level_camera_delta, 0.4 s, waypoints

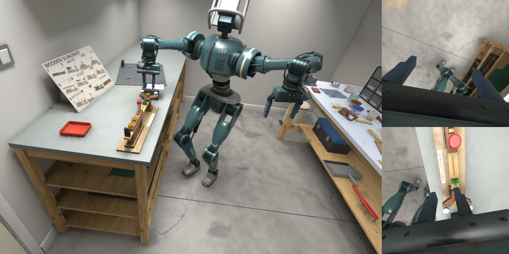R -173 472 995, -1 100 0, -100 -1 -2, 34. L 423 422 728, 1 100 0, -100 1 -7, 110. Base. Camera 690, 6 58 81, 99 -10 0

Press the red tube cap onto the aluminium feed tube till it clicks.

R500500500 L500500500 B442441539
